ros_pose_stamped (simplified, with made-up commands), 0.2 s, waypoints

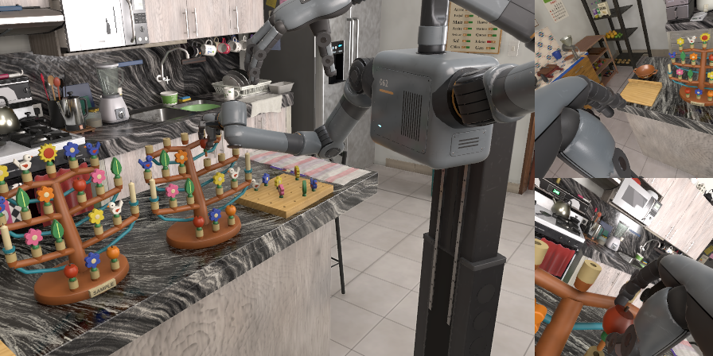R 477 -549 307, 15 -45 -88, 0 -89 45, 17, tips 17 24 123, 26 71 125, 6 44 68, -13 41 60. L 531 277 641, -2 -34 -94, -96 26 -7, 96, tips 17 13 122, 29 -106 123, 6 -107 125, -18 -107 121. Base. Camera 836 969 743, -33 -88 -35, -93 36 -3
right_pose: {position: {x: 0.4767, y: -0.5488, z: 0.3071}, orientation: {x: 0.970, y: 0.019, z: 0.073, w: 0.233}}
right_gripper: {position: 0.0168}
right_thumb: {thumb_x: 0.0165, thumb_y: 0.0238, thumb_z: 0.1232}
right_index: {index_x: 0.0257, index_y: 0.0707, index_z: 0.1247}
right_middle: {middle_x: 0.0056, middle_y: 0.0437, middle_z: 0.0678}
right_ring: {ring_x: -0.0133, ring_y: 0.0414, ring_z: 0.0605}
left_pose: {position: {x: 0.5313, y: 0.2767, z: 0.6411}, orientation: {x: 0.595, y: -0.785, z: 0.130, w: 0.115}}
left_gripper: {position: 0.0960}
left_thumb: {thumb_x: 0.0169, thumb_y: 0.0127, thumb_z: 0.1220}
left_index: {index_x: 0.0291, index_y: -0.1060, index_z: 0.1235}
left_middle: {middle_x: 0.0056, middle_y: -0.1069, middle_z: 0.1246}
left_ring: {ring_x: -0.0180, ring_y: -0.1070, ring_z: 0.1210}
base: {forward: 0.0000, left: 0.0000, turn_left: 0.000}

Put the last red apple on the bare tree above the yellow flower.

right_pose: {position: {x: 0.4759, y: -0.5483, z: 0.3071}, orientation: {x: 0.970, y: 0.020, z: 0.074, w: 0.233}}
right_gripper: {position: 0.0021}
right_thumb: {thumb_x: 0.0169, thumb_y: 0.0276, thumb_z: 0.1226}
right_index: {index_x: 0.0253, index_y: 0.0674, index_z: 0.1239}
right_middle: {middle_x: 0.0056, middle_y: 0.0437, middle_z: 0.0677}
right_ring: {ring_x: -0.0132, ring_y: 0.0415, ring_z: 0.0605}
left_pose: {position: {x: 0.5309, y: 0.2779, z: 0.6407}, orientation: {x: 0.595, y: -0.785, z: 0.130, w: 0.115}}
